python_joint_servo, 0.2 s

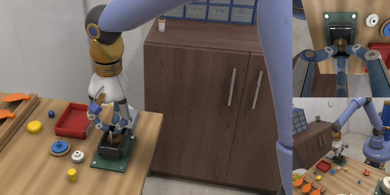R joints 51 25 34 103 -16 57 13, 469 -177 82, 0 1 -100, 92 -39 0, 18, tips 0 -17 147, 15 9 147, -15 9 147. Torso joints 430. Camera 188 353 600, 28 -75 -60, -94 -34 -1
arm.servo_j([0.884, 0.442, 0.596, 1.797, -0.281, 0.988, 0.228])
arm.gripper.move(0.018)
arm.move_thumb(0.000, -0.017, 0.147)
arm.move_index(0.015, 0.009, 0.147)
arm.move_middle(-0.015, 0.009, 0.147)
torso.move(0.430)

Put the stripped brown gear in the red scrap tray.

arm.servo_j([0.874, 0.462, 0.580, 1.820, -0.297, 0.947, 0.238])
